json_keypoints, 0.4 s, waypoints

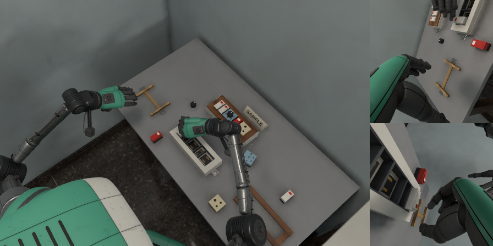R 580 24 87, 54 55 -64, -70 71 2, 18, tips 15 21 125, 16 64 124, 6 43 74, -10 40 66, -21 39 59. L 516 263 184, 34 25 -91, -59 81 0, 96, tips 15 12 123, 21 -106 124, 4 -106 125, -13 -107 122, -28 -104 102. Base. Camera 71 -231 1169, 42 21 -88, 38 -92 -5
{"right": {"points": [515.1, -41.4, 163.9, 593.2, 10.7, 86.7, 566.5, 38.0, 87.6], "thumb": [14.7, 20.6, 124.7], "index": [16.4, 64.4, 124.3], "middle": [6.4, 43.3, 74.0], "ring": [-9.7, 40.3, 66.2], "little": [-21.5, 39.2, 59.3]}, "left": {"points": [474.5, 233.2, 293.1, 481.3, 309.6, 184.1, 549.8, 216.0, 184.5], "thumb": [15.1, 12.0, 123.1], "index": [21.1, -105.7, 124.2], "middle": [4.0, -106.2, 125.3], "ring": [-12.6, -106.9, 121.5], "little": [-28.1, -104.4, 102.2]}, "base": [0.0, 0.0, 0.000]}

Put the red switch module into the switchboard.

{"right": {"points": [462.0, 45.4, 164.2, 556.3, 50.1, 87.3, 545.2, 90.6, 87.7], "thumb": [14.7, 20.5, 124.7], "index": [15.1, 72.4, 125.3], "middle": [6.3, 43.5, 73.7], "ring": [-9.6, 40.2, 65.5], "little": [-21.5, 39.8, 58.9]}, "left": {"points": [475.5, 233.1, 291.7, 482.1, 309.3, 182.6, 550.7, 215.8, 183.1]}, "base": [-0.3, 0.1, 0.000]}
